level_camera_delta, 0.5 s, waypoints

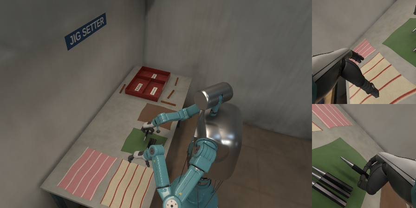R 8 1223 1040, 0 100 0, -94 0 34, 2, tips 17 34 106, 19 57 107, 6 45 62. L -32 1129 719, 0 100 0, 95 0 -31, 96, tips 15 12 123, 21 -106 124, 4 -106 125. Base. Camera 1292, 4 66 75, 100 -6 0

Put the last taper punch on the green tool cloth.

R525520460500497500498t500504498i501492495m500499501 L500501500500501500500 B500500500
